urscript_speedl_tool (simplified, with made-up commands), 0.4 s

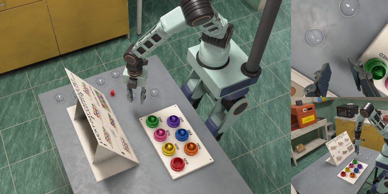R -44 1267 1005, 2 100 0, 97 -2 -24, 40. Base. Camera 2160, 0 78 62, 100 0 0

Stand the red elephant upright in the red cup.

speedl(in_tool([0.080, -0.211, 0.007, 0.02, 0.00, 0.59]), a=5)
rq_move(181)
set_base([0.000, 0.000, 0.000])
